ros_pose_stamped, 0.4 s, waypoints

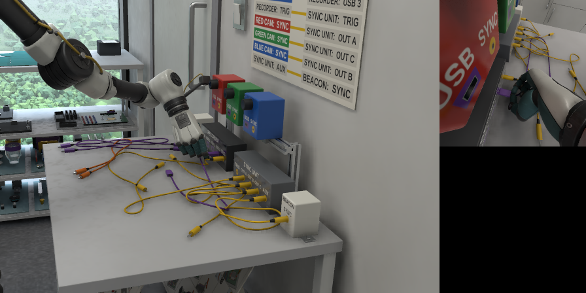R 353 -634 24, 29 -36 -89, -92 -37 -15, 0, tips 15 40 107, 18 56 109, 7 45 63, -10 43 56, -22 41 51. Base. Camera -954 -890 494, 94 16 -31, 18 -98 3
pose: {position: {x: 0.3531, y: -0.6344, z: 0.0235}, orientation: {x: 0.796, y: -0.557, z: 0.227, w: 0.066}}
gripper: {position: 0.0000}
thumb: {thumb_x: 0.0153, thumb_y: 0.0402, thumb_z: 0.1069}
index: {index_x: 0.0184, index_y: 0.0563, index_z: 0.1086}
middle: {middle_x: 0.0067, middle_y: 0.0448, middle_z: 0.0632}
ring: {ring_x: -0.0101, ring_y: 0.0431, ring_z: 0.0564}
little: {little_x: -0.0218, little_y: 0.0412, little_z: 0.0511}
base: {forward: 0.0000, left: 0.0000, turn_left: 0.000}

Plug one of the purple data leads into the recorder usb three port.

pose: {position: {x: 0.3536, y: -0.6354, z: 0.0236}, orientation: {x: 0.798, y: -0.552, z: 0.234, w: 0.065}}
thumb: {thumb_x: 0.0217, thumb_y: 0.0644, thumb_z: 0.0870}
index: {index_x: 0.0250, index_y: 0.0288, index_z: 0.0875}
middle: {middle_x: 0.0067, middle_y: 0.0441, middle_z: 0.0638}
ring: {ring_x: -0.0098, ring_y: 0.0428, ring_z: 0.0564}
little: {little_x: -0.0215, little_y: 0.0412, little_z: 0.0509}
base: {forward: 0.0003, left: -0.0005, turn_left: 0.001}
